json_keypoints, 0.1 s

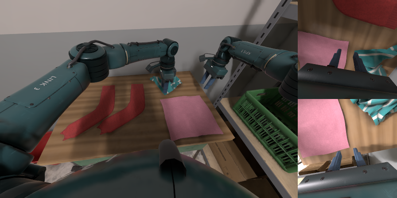R 627 -223 896, -7 16 -98, 96 26 -2, 38. L 565 -3 894, -5 -1 -100, 96 26 -5, 38. Base. Camera 108 12 1294, 67 10 -73, 15 -99 0
{"right": {"points": [635.1, -242.1, 1014.4, 599.0, -230.2, 897.0, 654.7, -215.0, 895.6]}, "left": {"points": [570.1, -1.2, 1013.9, 592.5, 4.7, 892.6, 536.6, -10.3, 895.4]}, "base": [0.0, 0.0, 0.000]}

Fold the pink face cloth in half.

{"right": {"points": [634.4, -240.7, 1005.9, 598.3, -228.8, 888.5, 654.0, -213.6, 887.1]}, "left": {"points": [570.1, -1.7, 1004.9, 592.5, 4.2, 883.6, 536.7, -10.8, 886.4]}}
